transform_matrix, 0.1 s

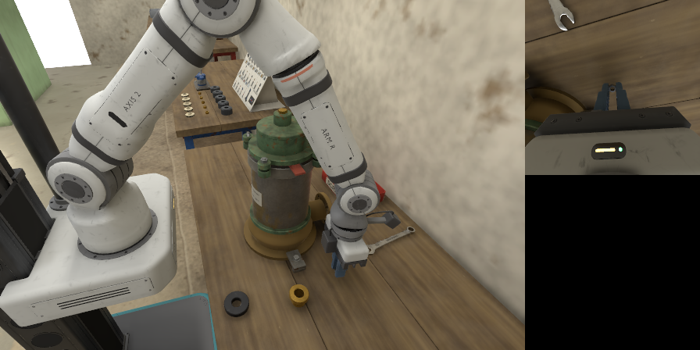R 522 -175 41, 0 0 -100, -11 -99 0, 12. Base. Camera 260 -515 582, 21 79 -58, 96 -26 -2
matrix: 0.994 -0.108 -0.002 0.522 -0.108 -0.994 0.002 -0.175 -0.002 -0.002 -1.000 0.041; gripper: 0.012
base: 0.000 0.000 0.000

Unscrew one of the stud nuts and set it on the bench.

matrix: 0.984 -0.177 -0.002 0.528 -0.177 -0.984 0.002 -0.174 -0.002 -0.002 -1.000 0.023; gripper: 0.000
